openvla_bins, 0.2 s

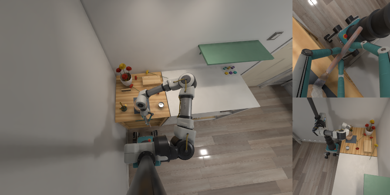R 19 233 964, 20 69 70, -88 44 -18, 30, tips 0 -5 198, 25 15 199, -26 14 200. Base. Camera 1854, 0 -42 -91

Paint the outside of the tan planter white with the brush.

132 127 134 130 124 122 40 128 128 128 128 128 128 128 128 128 128 128 128
